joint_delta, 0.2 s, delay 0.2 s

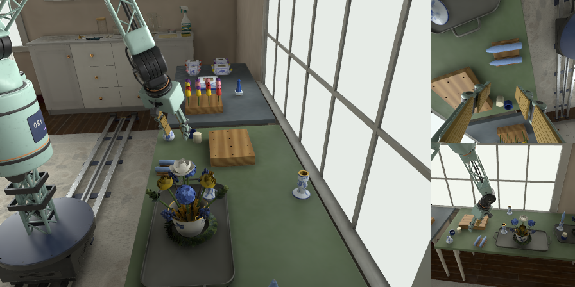R joints 27 49 107 46 39 50, 744 -190 147, 13 44 -89, -90 44 8, 70. Torso joints 158. Base. Camera 849 -1296 689, 4 88 -48, 100 -6 -3

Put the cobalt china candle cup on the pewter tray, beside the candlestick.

R395495485328441610500 B500500500
